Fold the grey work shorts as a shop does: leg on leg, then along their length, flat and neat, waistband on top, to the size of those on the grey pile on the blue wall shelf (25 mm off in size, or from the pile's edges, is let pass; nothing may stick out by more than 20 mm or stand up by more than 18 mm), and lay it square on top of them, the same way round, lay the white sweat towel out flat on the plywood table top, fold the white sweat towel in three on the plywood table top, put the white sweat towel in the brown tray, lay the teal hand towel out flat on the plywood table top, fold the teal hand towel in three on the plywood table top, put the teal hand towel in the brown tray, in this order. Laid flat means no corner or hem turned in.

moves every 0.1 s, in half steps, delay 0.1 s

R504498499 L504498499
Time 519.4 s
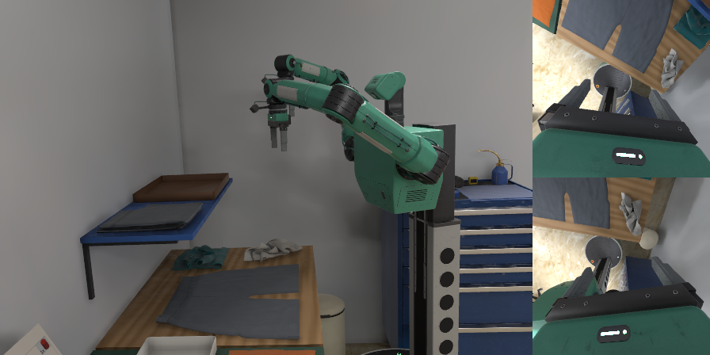C509 R521521775500600500474500597110e585488839 L508547694499600501474499597110e555506614

B501503498
B502509493
B505518485
B507528477
B510538470
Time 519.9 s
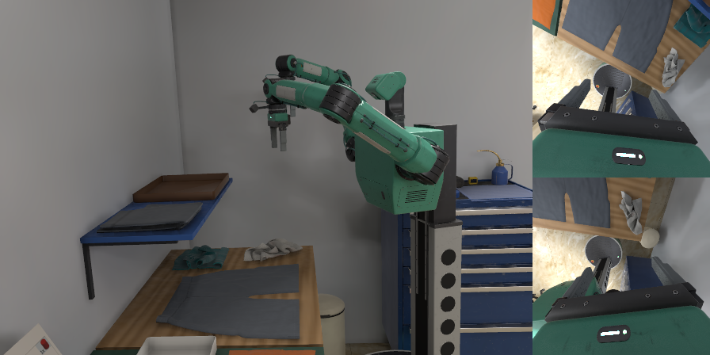C509 R523522774501600499477501597110e588488836 L508547694500600500477500597110e553506612

B512545465
B515552458
B516558453
B518563449
B519565448
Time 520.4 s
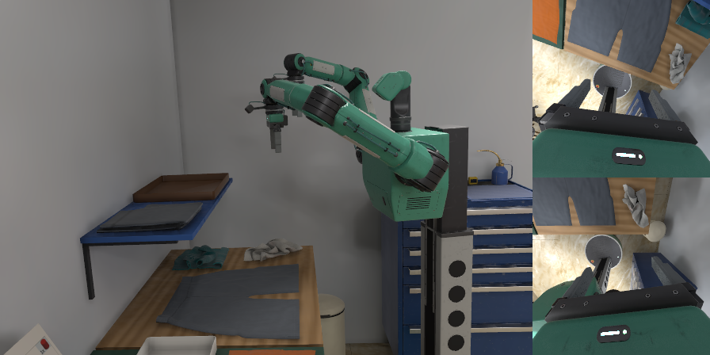C509 R531522762500600500492500600110e604488815 L505547684500600501492499600110e539506598

B520567446
B520568445
B520568445
B519566447
B518562449
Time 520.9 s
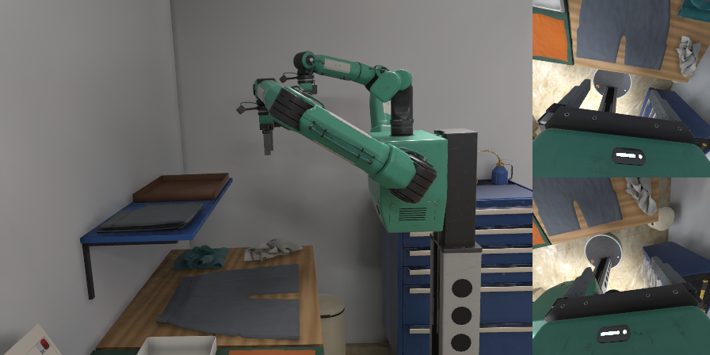C509 R540521743500600500512500599110e622488782 L498547673500600501512499599110e515506583

L502498498 B516558453
B514553457
B512546463
B511537470
B508530476
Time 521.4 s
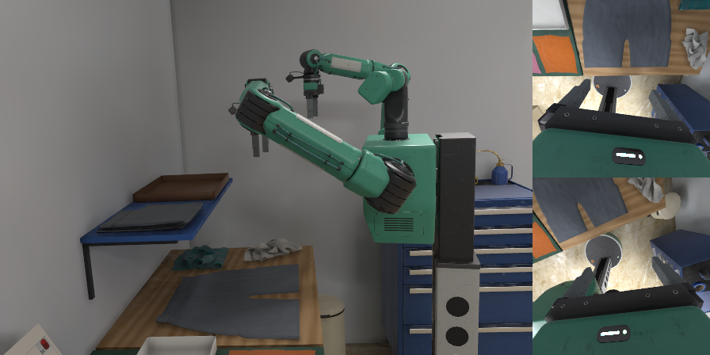C509 R544521728500600500527500596110e632488753 L492547665500600501527499596110e493506573

R502500502 B505521483
B503511491
hold
hold
hold
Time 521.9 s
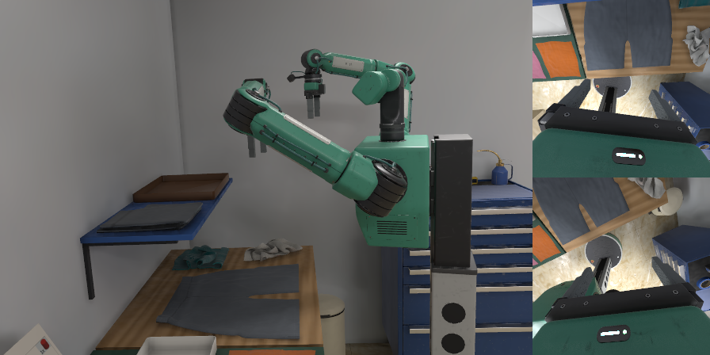C509 R545521724500600500531500595110e633488743 L490547663500600501531499595110e486506571

hold
hold
hold
hold
hold
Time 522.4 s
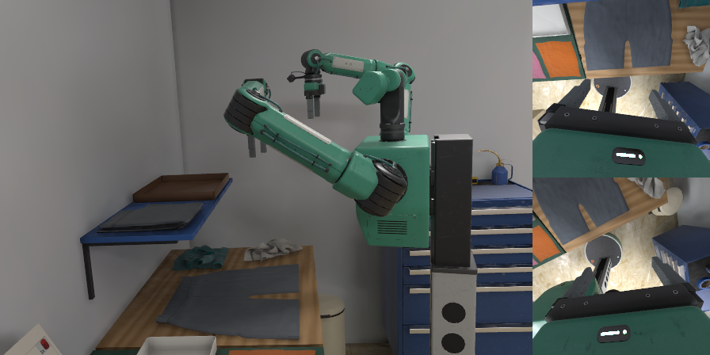C509 R544521724500600500531500595110e633488743 L490547663500600501531499595110e486506571

hold
hold
L504500499502498498500
L508504503505496495500
L515510512509492491500
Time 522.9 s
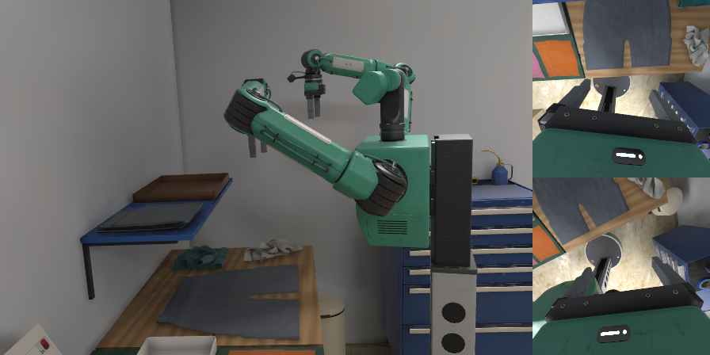C509 R545521725500600500531500595110e633488743 L490547664501600502530498595110e486506571

L520514519512488487500
L527516525516486484500e488518499
L533516530519482478500e488520497
L540516535520476472500e484526496
L544514538520472466500e480534496
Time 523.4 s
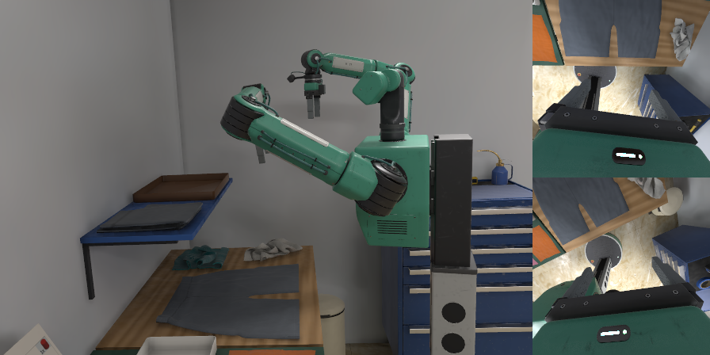C509 R545522725500600499531500595110e633488743 L497552671515598515516482597110e483510570

L547510542523468461500e480536496
L553506547522464454500e479542493
L554496549520460448500e479544493
L552486551519456440500
L548480548516454433500
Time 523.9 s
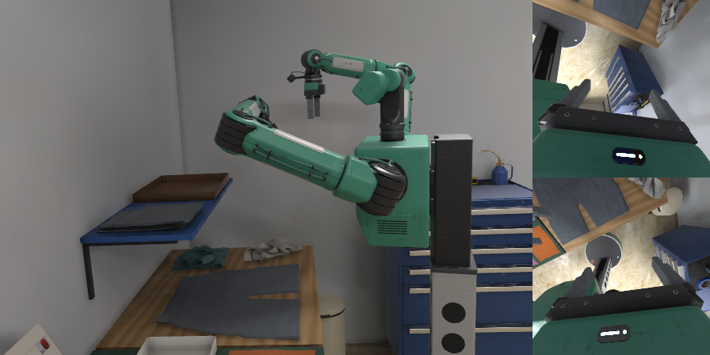C509 R545521725500600500531500595110e633488743 L508553682540583539479467592110e478519569

L541470547513450427500
L531462546510448419500
L519454545505448410500
L503452539502448403500
L484452534498448399500
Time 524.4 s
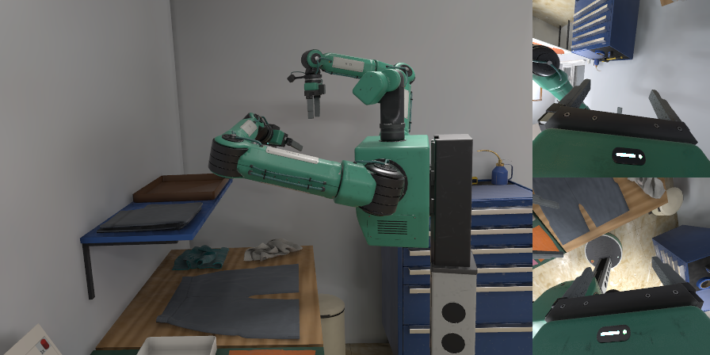C509 R545521725500600500531500595110e633488743 L517544697560537571423501564110e473534566

L464456528495450393500
L447464520494452388500
L430478514492452384500
L415496506492454382500
L404516496493456380500
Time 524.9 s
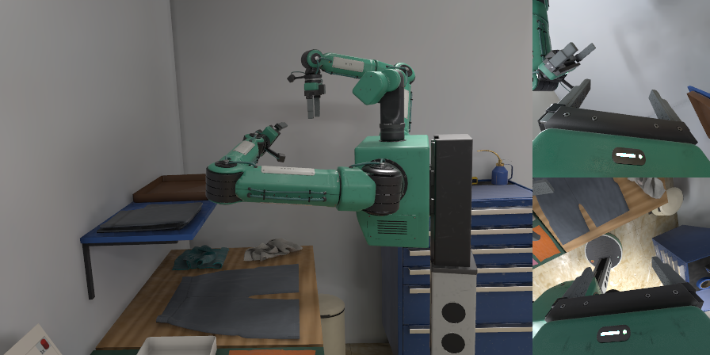C509 R545521725500600500531500595110e633488743 L503536703534491594445579527110e469551561

L397538487493456378500e499578478
L396560475493456378500e503572476
L401580466494456382500e505570474
L409600455494454384500e509566479
L422618446496452389500e511566479
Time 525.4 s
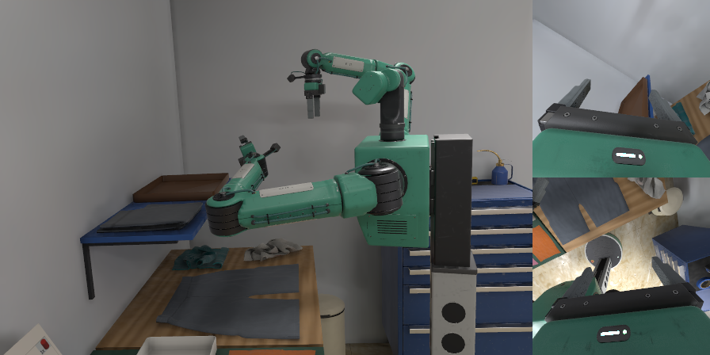C509 R545521725500600500531500595110e633488743 L477551698480490597541589518110e470570555

L435630436497450395500e513564477
L453636426496448401500e515560476
L468642415493446406500e517556478
L487638410492444414500e517552478
L502634405489444422500e519550480
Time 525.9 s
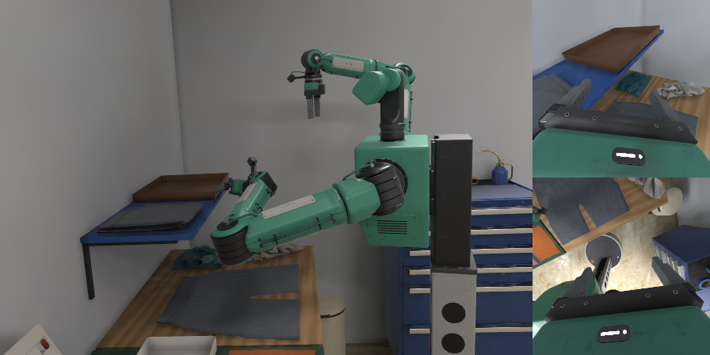C509 R545521725500600500531500595110e633488743 L463587679446531578584527548110e473587548

L516626401489444428500e519546480
L526614400488446436500e519542480
L532600403484448446500e518538482
L538586406484452454500e518532484
L541576408483454460500e518530484
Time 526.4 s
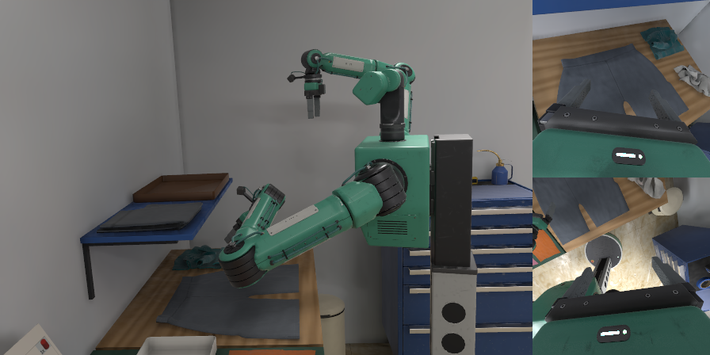C509 R545521725500600500531500595110e633488743 L468615657445568548559492580110e478599542

L543564413482458466500e516528486
L540548422483464474500
L537540432485468478500
L533530442486472482500
L528524449486478486500
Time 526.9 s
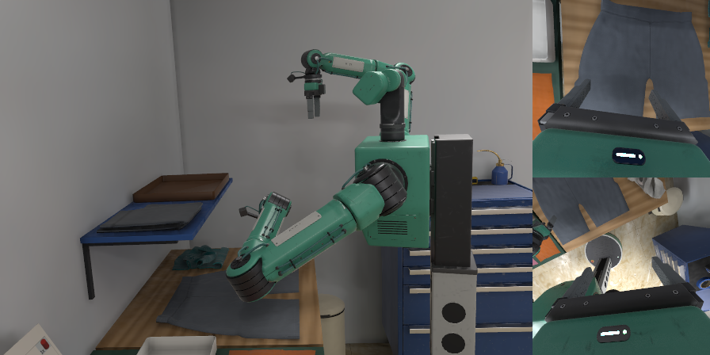C509 R545521725500600500531500595110e633488743 L479633634457589516521493598110e483607538

L523516459489482491500
L518510470491488493500
L513506479495492495500
L505502489
hold
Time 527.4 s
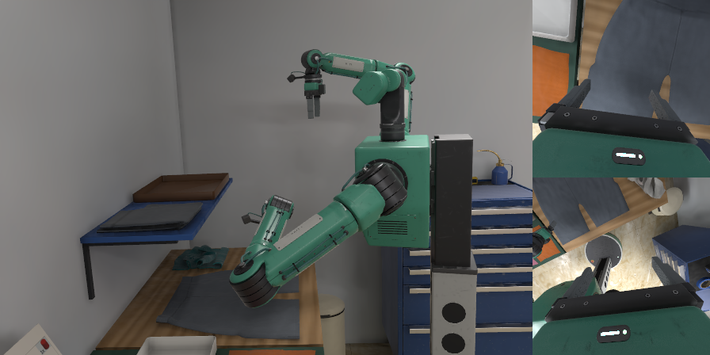C509 R545521725500600500531500595110e633488743 L484636625463593503508500600110e485610536

L502498498500500500500
hold
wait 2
L500498498
L500496498
L502496496
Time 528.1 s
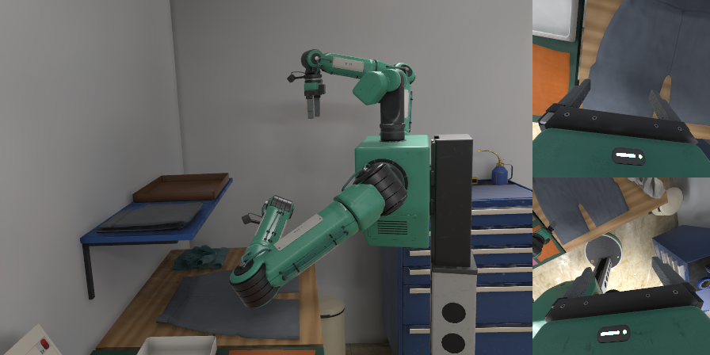C509 R545521725500600500531500595110e633488743 L484636625463593503508500600110e485610536

hold
hold
hold
L484508500500500502460e491478493
L464518502500500504460e485466488
L443526501501500506464e490472483
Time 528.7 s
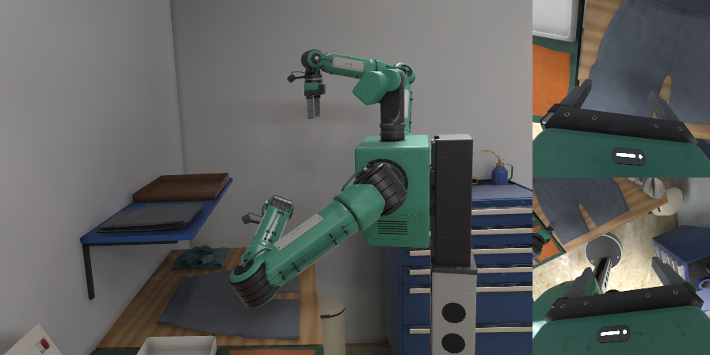C509 R545521725500600500531500595110e633488743 L483637625462593503508500600096e484608535

L435532502501500506500e498488486
L429532501501500508500e501496488
L429532503501500508500e503500494
L427530503501500508500e500498496
L427530505501500508500e502502500
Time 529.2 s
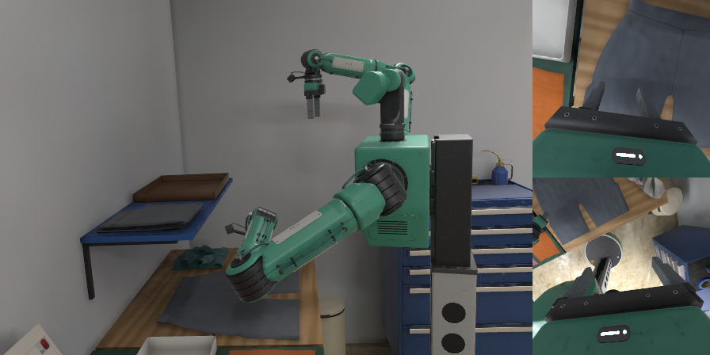C509 R545521725500600500531500595110e633488743 L466645626457590503508500600060e483605532

L427528505501500508500e505514505
L429528505501500508500
L427528505501500508500
L427524505501500506500
L427524505501500504500
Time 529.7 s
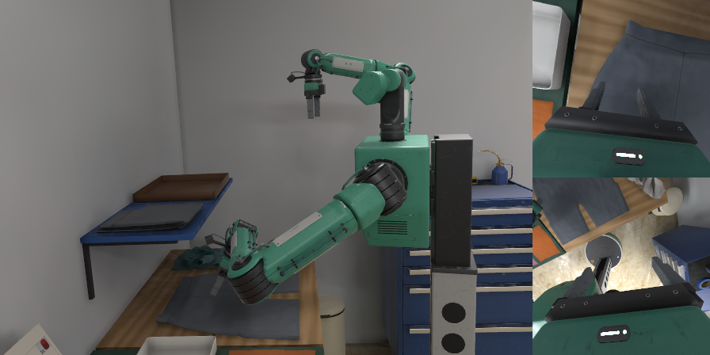C509 R545521725500600500531500595110e633488743 L446653628451587503508501600060e484606534

L427524505501500504500e494498519
L429524507501500504500e491496523
L427522507501500504500e491496527
L427522507
L425522507501500504500
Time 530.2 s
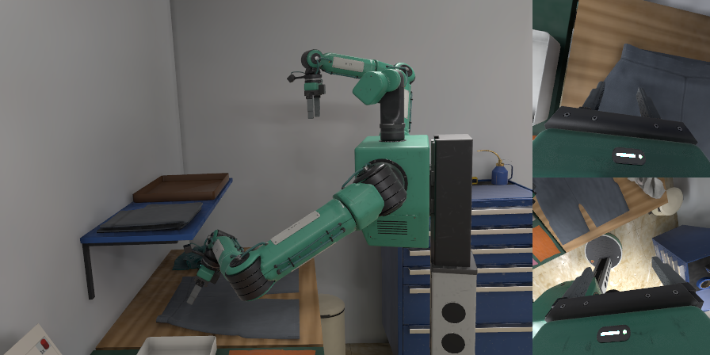C509 R545521725500600500531500595110e633488743 L427660630448586504508500600060e482606539

L425520507
L429518507501500504500
L441514507
L457510505
L478502501500500502500
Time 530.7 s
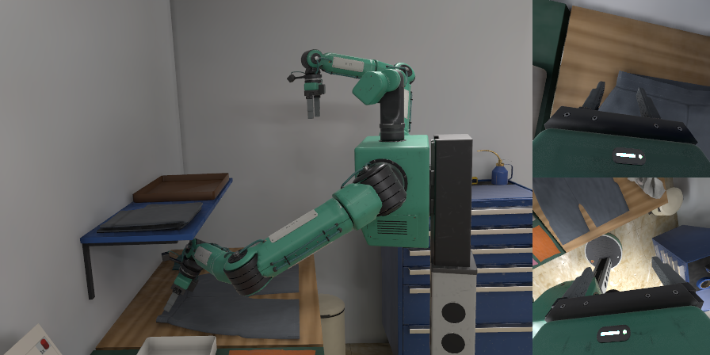C509 R545521725500600500531500595110e633488743 L408666632446584504507500600060e481607548

hold
R502498496
hold
hold
R500500496
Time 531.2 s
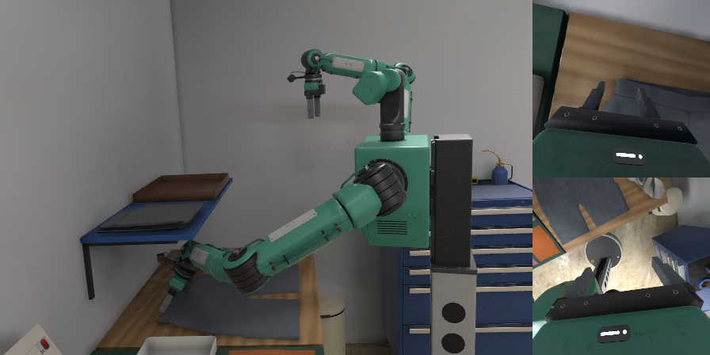C509 R545521724500600500531500595110e633488743 L405667632446584504507500600060e481607550

R499502494496504503500
R497504490489508507500
R494506487481512510500
R490506483474514513500e510520517
R487506478468518516500e514526520
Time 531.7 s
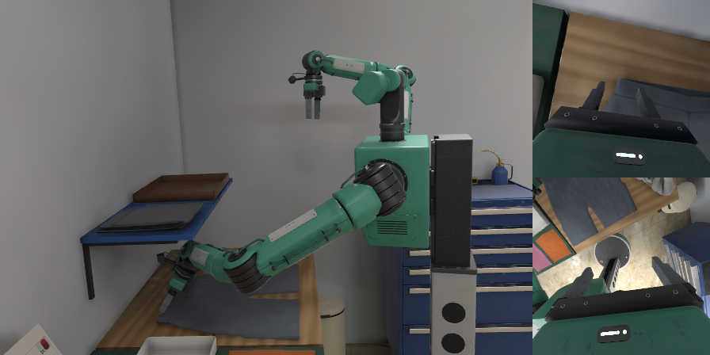C509 R543523723495599490537511592110e635491745 L405667632446584504507500600060e481607550

R481504472462524517500e517534526
R478500467453528518500e516542532
R474492465445532517500e518550536
R472482464438536517500e517558538
R470470466428540511500e517564540
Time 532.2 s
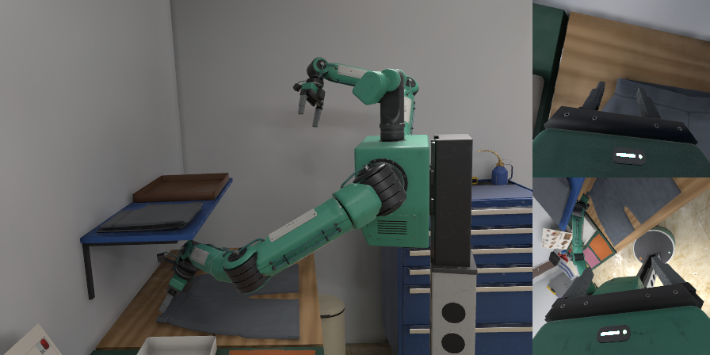C509 R537523715473585455552552568110e640501752 L405667632446584504507500600060e481606550

R467458470420540508500e513570542
R464448478413540503500e509578543
R465438488404540496500e505586543
R464430502395538489500e501592542
R463430520389534482500e491598541
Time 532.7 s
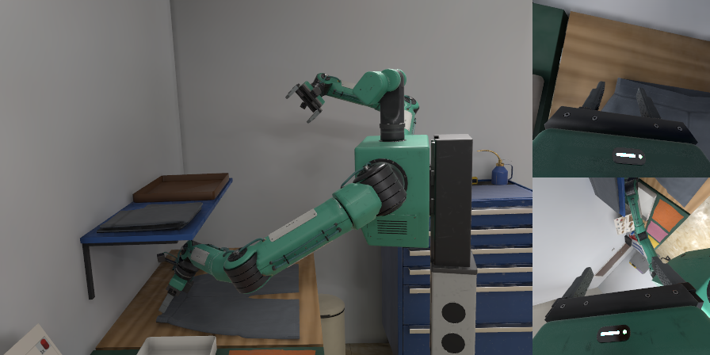C509 R528512710449540424562578499110e644520763 L405667632446584504507500600060e481607550

R461434538382528473500e485604540
R457444553375520465500e475606537
R450462564372514458500
R443486570369506452500
R437514567370498446500
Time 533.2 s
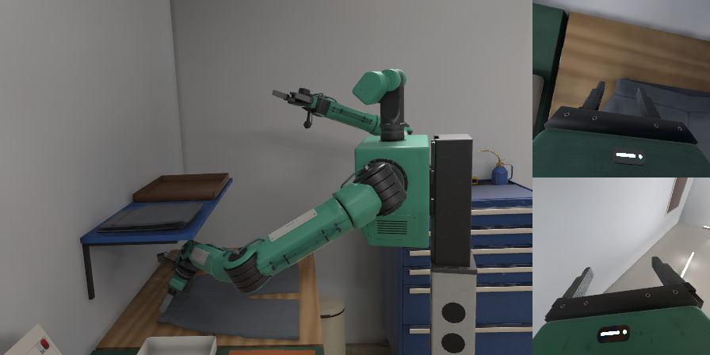C509 R515497724429468437567501425110e640546772 L405667632446584504507500600060e481607550

R428544560368490440500
R423572539375486434500
R418598514380482429500
R421620490390482428500e427584501
R425642473397484423500e424576495
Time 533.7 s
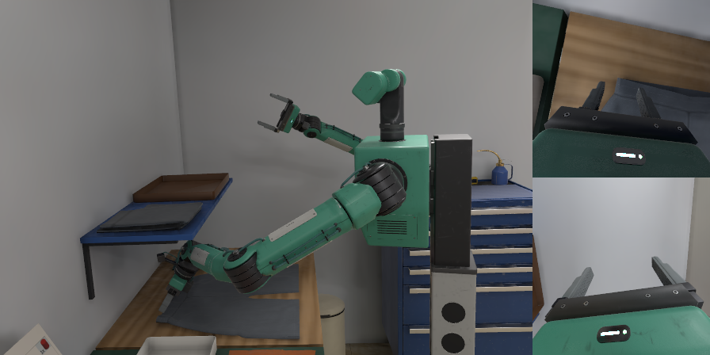C509 R494515735411464473539408492110e625573777 L405667632446584504507500600060e481607550

R438652462407490422500e434562492
R455662458417498419500e443552491
R474662463429506423500e451546488
R490666467437514424500e461540489
R505662474446520427500e463538485
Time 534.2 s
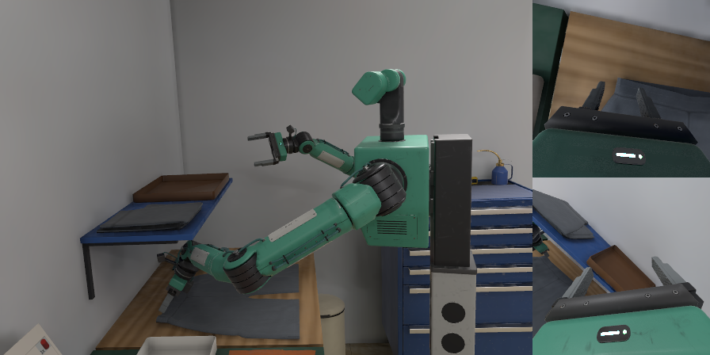C509 R481556726403513481478427565110e609589775 L405667632446584504507500600060e481607550

R519654480452526430500
R532640484460530435500
R542628487467534438500e475530487
R548614488473534442500e477532487
R552604488478534447500e478532485
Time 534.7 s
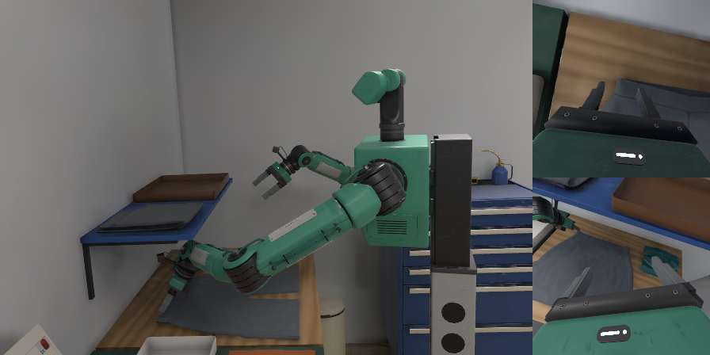C509 R487595721422562490470477592110e603598772 L405667632446584504507500600060e481606550

R554588490484532454500e481528488
R555574493487530458500e483524488 Le496494503
R553562492490528463500e483522488
R549552492494526467500e483520488
R543542493495522473500e487518488
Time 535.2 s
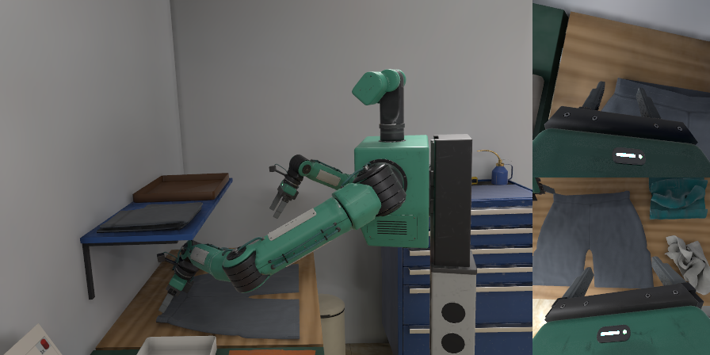C509 R501616719449586498493498600110e600604769 L405667632446584504507500600060e480606550

R537532494499518478500
R531522498500516482500
R523516497500512486500
R515510496499508492500
R508504497500504496500
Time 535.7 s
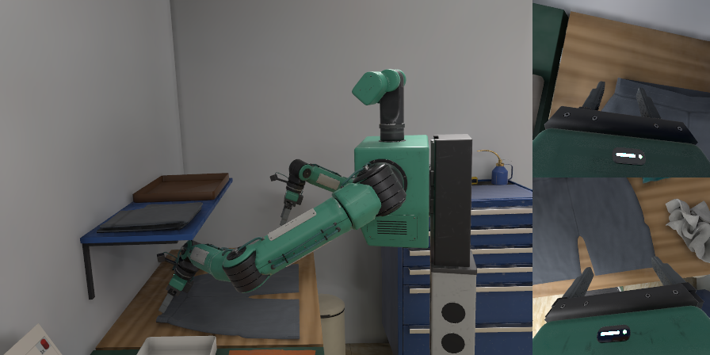C509 R509624718465594502507500600110e598607767 L405667632446584504507500600060e480606550

hold
hold
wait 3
R502496496
hold
hold
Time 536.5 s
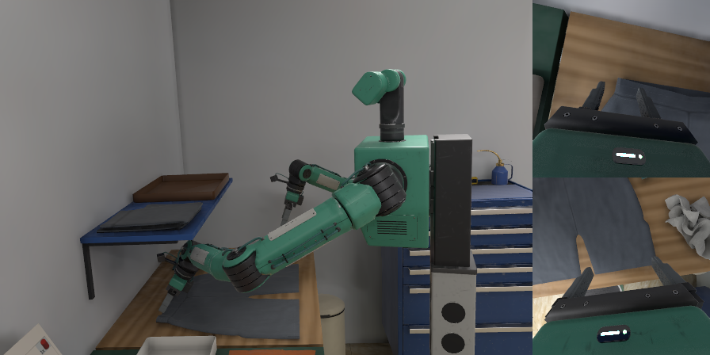C509 R510624718466594503508500600110e598607767 L405667632446584504507500600060e480606550

hold
R501506476500500498460
R500514450499500496460
R499524425499500496460e447528473
R501528413501500494471e438516478
R501530407501500494500e428506477
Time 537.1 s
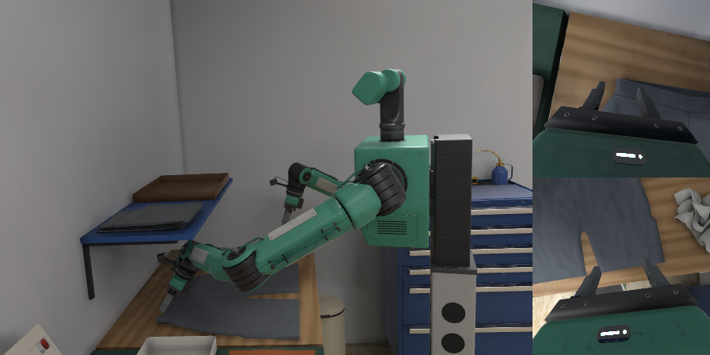C509 R509627709468595502508500600070e592611763 L405667632446584504507500600060e480606550

R500530405499500494500e424502477
R500532405499498494500e423504470
R500532405499498494500e421500468
R502532405499500494500e420496464
R501530407499500494500e422496460
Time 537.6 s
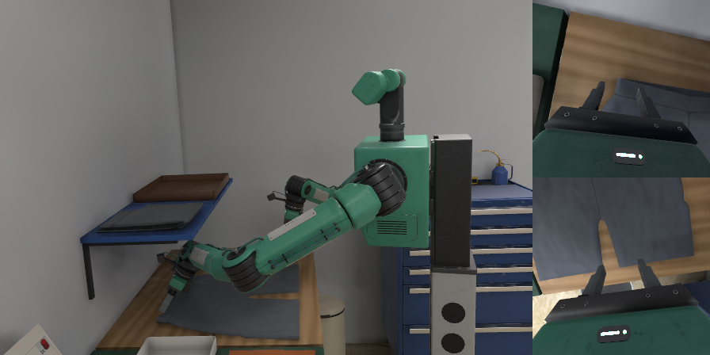C509 R509636685474596502508500600060e572613756 L405667632446584504507500600060e480606550

R500530405499500492500e419494454
R500530405499500492500e426506445
R500530405497500494500e431506441
R502532405497500494500e433504439
R499530409499500494500e442512430
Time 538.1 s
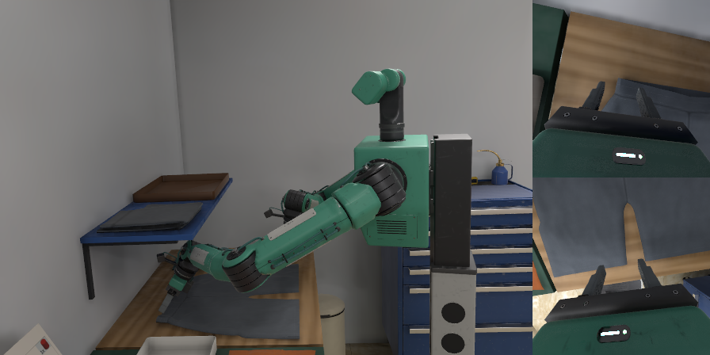C509 R508645660480598502508500600060e551613743 L405667632446584504507500600060e480605550

R499532407499498492500e449520423
R500532405499498492500e445502427
R502532405499500492500e447500425
R499530407499500492500e459510420
R501530407497500490500
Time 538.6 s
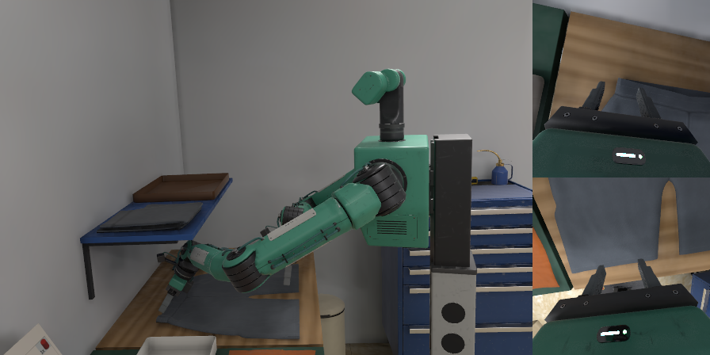C509 R507653635487599502508499600060e536614723 L405667632446584504507500600060e480605550

R499530407497500490500
R501532407497500490500 L502498500
R499530409499500492500
R501530409499500492500
R501524426499500494500
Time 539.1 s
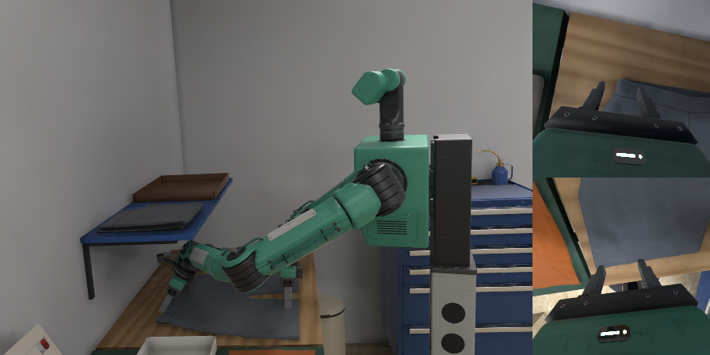C509 R507662611496600501508500600060e530620700 L404667632446584504507500600060e480605550

R502516448499500496500
R501508474498500498500e495498477
hold
hold
hold
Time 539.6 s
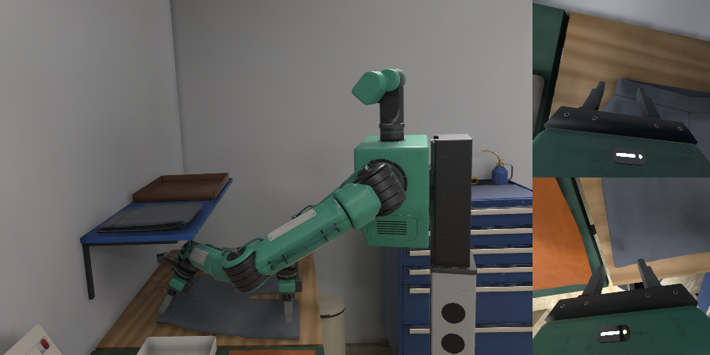C509 R507666599500600500508500600060e529621688 L404667632446584504507500600060e480605550

hold
R502498500
hold
R504498502
hold
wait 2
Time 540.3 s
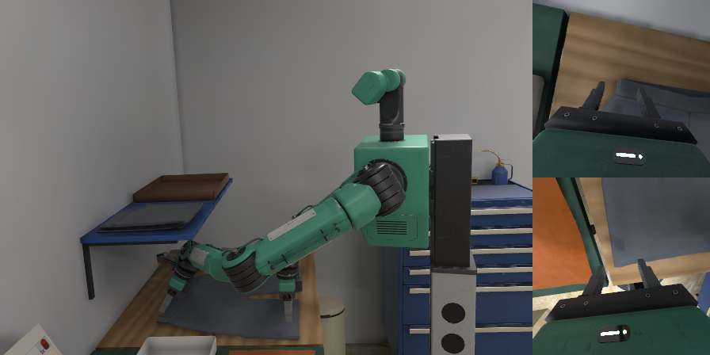C509 R507666599500600500508500600060e529621689 L404667632446584504507500600060e480605550

R502504500500500500492 L500502502500500498492
R504512500 L498508504500500496500
R506518499 L497514506499500494500
R506520499 L497518506499500492500
R504522499 L495520505499500490500
R504522499 L496520503499500490500
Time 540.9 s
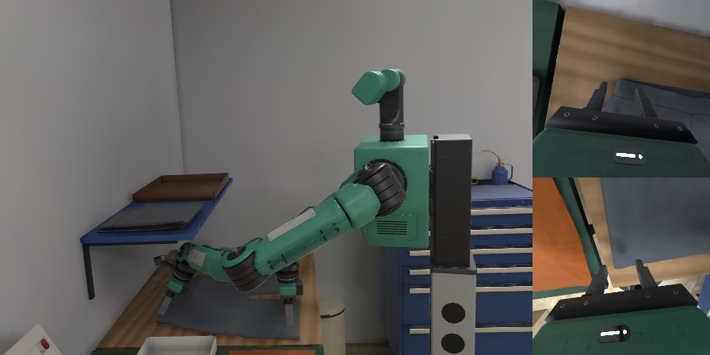C509 R507670599500600500508500600052e530623688 L403670633450586504508500600052e480606553

R504522499 L496520503499500490500
R506522499 L498518504499500492500
R504522500 L498518504499500494500
R502524500 L498520504
R502524502 L496522501500500498500
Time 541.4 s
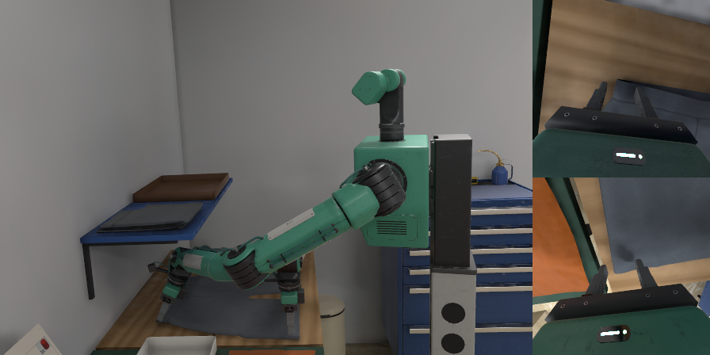C509 R508676598500600500508500600052e532625688 L402676634457590503508500600052e480607559

R502522500 L496520500
R502516500 L498516500
R502512500 L500510500
L502510498
hold
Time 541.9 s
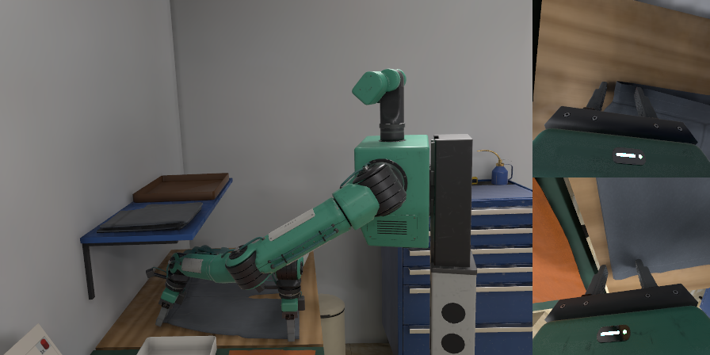C509 R508682598500600500508500600052e533627688 L401680634458591504508500600052e481608561

hold
R500502502 L502506498
R500504502
hold
R502504500
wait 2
R502504502498500500497 L502504500498500500497
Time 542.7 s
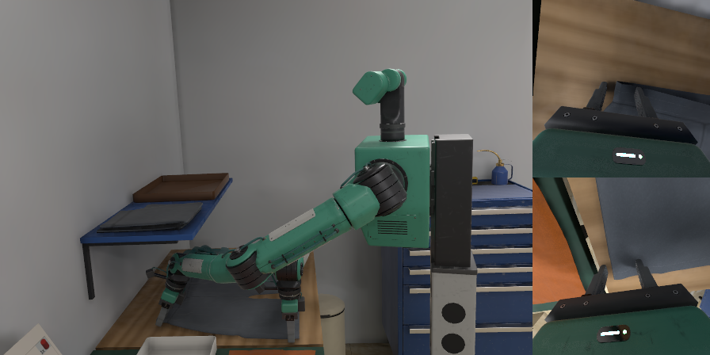C509 R508682598500600500508500600052e533627687 L400680634458591504508499600052e481608561

hold
L502506498498500500497
R500504500500500500497
L502504496498500500497
R502504498498500502497
